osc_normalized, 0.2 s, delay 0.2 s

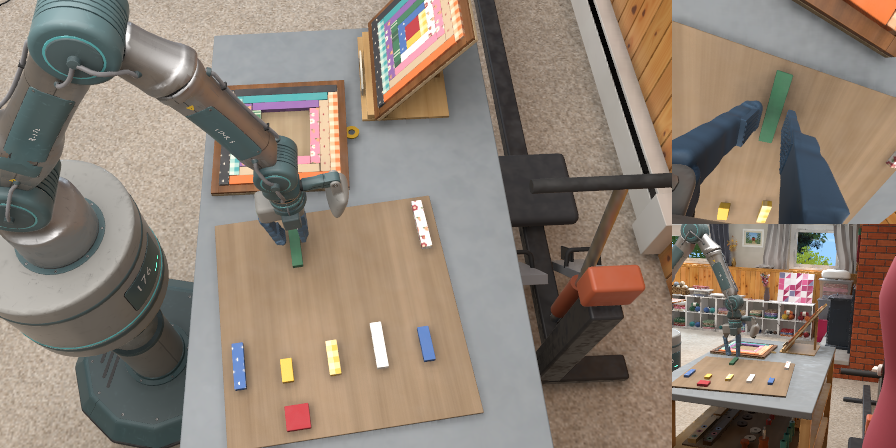R 477 106 51, 7 2 -100, 94 32 7, 28. Base. Camera 693 -458 1163, -12 47 -88, 98 18 -4

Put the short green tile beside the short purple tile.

[-0.004, -0.001, -0.052, 0.000, 0.000, 0.000, 0.37, 0.000, 0.000, 0.000]
